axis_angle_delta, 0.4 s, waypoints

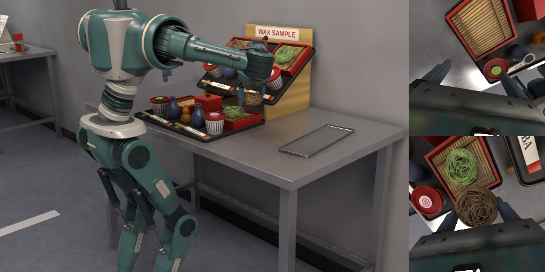R 412 -252 120, 5 20 -98, 96 -27 0, 80. L 360 209 159, 0 -1 -100, -71 -70 1, 110. Base. Camera -889 -1487 606, 61 72 -33, 75 -66 -3

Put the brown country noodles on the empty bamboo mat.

right position: 0.2 12.7 2.3; rotation: 0.90 -0.35 -0.28 0.2; gripper: 7.9
left position: -1.0 12.7 0.7; rotation: 0.94 -0.15 0.32 0.3
base: 0.0 0.0 0.0
